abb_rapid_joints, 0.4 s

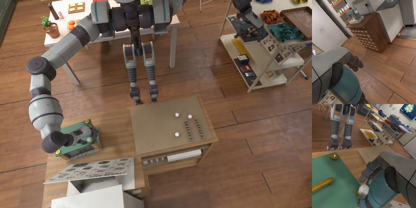R joints 107 47 -94 67 125 -95 -110, 745 -345 187, 1 0 -100, -63 77 0, 34, tips 21 31 153, 33 85 155, 9 85 155. L joints 89 136 -63 128 74 -72 69, 267 739 410, 0 1 -100, -38 -92 -1, 119, tips 22 14 152, 30 -130 154, 6 -130 154. Torso joints 489. Base. Camera 1173 58 1210, -52 3 -86, 12 99 -4
T_ROB_R: MoveAbsJ [107.3,46.8,-93.5,66.5,124.7,-95.0,-110.5], vmax, fine, tool0;
T_ROB_R: g_MoveTo 33.7;
T_ROB_R: Set_thumb [21.4,30.8,153.3];
T_ROB_R: Set_index [33.5,84.7,154.5];
T_ROB_R: Set_middle [8.8,85.1,154.7];
T_ROB_L: MoveAbsJ [88.5,136.1,-63.4,127.8,74.2,-72.1,69.1], vmax, fine, tool0;
T_ROB_L: g_MoveTo 119.0;
T_ROB_L: Set_thumb [21.5,13.6,151.9];
T_ROB_L: Set_index [29.9,-129.6,153.6];
T_ROB_L: Set_middle [5.8,-130.1,154.5];
Set_torso [489.3];
Set_base [0.0,0.0,0.0];

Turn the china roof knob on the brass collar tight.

T_ROB_R: MoveAbsJ [107.4,46.8,-93.6,66.4,124.6,-94.8,-109.6], vmax, fine, tool0;
T_ROB_R: g_MoveTo 21.8;
T_ROB_R: Set_thumb [21.4,36.1,153.3];
T_ROB_R: Set_index [33.5,78.5,154.6];
T_ROB_R: Set_middle [8.8,77.2,154.8];
Set_base [0.1,0.1,0.0];
